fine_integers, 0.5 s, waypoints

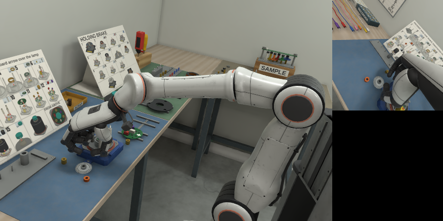R 515 -167 904, 4 -10 -99, 100 -1 4, 11, tips 24 43 155, 25 90 157, 9 62 105, -14 57 94, -30 56 85. Base. Camera 355 604 1489, -8 -89 -45, -99 2 14
51465,-16730,90439,21573,21419,-633,1116,2436,4321,15453,2479,8964,15687,902,6171,10524,-1386,5706,9386,-3025,5566,8485,0,0,0

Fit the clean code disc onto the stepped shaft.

52164,-16167,85728,21557,21569,-556,1078,2442,4329,15453,2465,8972,15681,897,6172,10535,-1389,5710,9335,-2997,5569,8498,-8,-6,2
